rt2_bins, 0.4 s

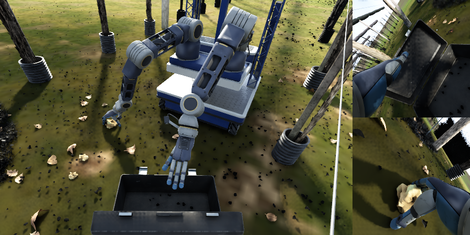R 592 -447 10, 0 0 -100, 31 -95 0, 81, tips 13 -14 101, 17 91 103, 3 91 103, -11 91 100. L 901 166 302, 10 4 -99, -96 -24 -10, 24, tips 46 -87 63, 22 -121 82, 3 -127 89, -15 -121 82. Camera 1294 330 848, -72 -33 -61, -46 89 6

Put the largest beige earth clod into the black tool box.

0 128 128 128 128 128 128 64 128 134 129 128 116 128 128 118 128 128 117 128 89 177 135 141 134 130 179 128 128 128 128 128 128 128 128 128 128 128 128
